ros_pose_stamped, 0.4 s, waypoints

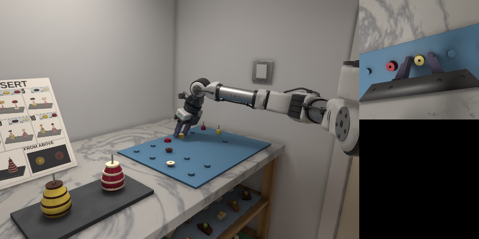R 904 -184 24, 43 3 -90, 5 -100 -1, 44. Base. Camera 174 530 352, 70 -67 -25, -69 -72 2
pose: {position: {x: 0.9042, y: -0.1840, z: 0.0240}, orientation: {x: -0.975, y: -0.024, z: -0.222, w: 0.009}}
gripper: {position: 0.0439}
base: {forward: 0.0000, left: 0.0000, turn_left: 0.000}

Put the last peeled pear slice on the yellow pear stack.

pose: {position: {x: 0.9043, y: -0.1837, z: 0.0241}, orientation: {x: -0.975, y: -0.024, z: -0.222, w: 0.009}}
gripper: {position: 0.0229}
